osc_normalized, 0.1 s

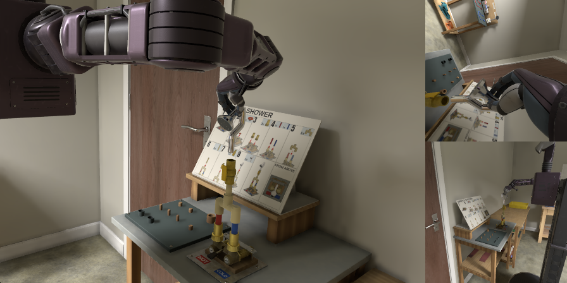R 435 -225 396, 55 28 -79, -17 96 22, 11, tips 13 27 104, 20 50 105, 5 50 105, -9 36 47, -18 35 43. Base. Camera -124 -842 513, 61 76 -23, 79 -62 6

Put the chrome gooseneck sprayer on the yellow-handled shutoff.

[-0.003, 0.001, -0.006, 0.000, 0.000, 0.000, 1.00, 0.000, 0.000, 0.000, 0.000, 0.000, 0.000, 0.000, 0.000, 0.000, 0.000, 0.000, 0.000, 0.000, 0.000, 0.000, 0.000, 0.000, 0.000]
